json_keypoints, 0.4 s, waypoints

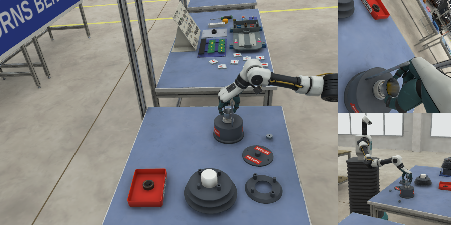R 519 -616 133, 0 -17 -99, 100 0 0, 25, tips 15 18 124, 16 72 125, 7 45 63, -10 43 56, -22 42 50. Base. Camera 885 477 923, -8 -83 -56, -98 17 -12
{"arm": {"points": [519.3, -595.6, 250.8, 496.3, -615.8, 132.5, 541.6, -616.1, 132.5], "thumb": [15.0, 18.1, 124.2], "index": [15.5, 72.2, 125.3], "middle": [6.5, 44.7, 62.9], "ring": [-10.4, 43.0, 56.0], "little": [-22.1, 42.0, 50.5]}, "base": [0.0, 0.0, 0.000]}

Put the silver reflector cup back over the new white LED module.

{"arm": {"points": [519.2, -595.9, 248.1, 504.0, -616.1, 129.9, 533.9, -616.2, 129.9], "thumb": [15.8, 27.4, 122.6], "index": [16.4, 63.7, 123.5], "middle": [6.5, 44.7, 62.8], "ring": [-10.7, 42.5, 55.8], "little": [-21.7, 42.0, 50.3]}, "base": [0.0, -0.2, 0.000]}
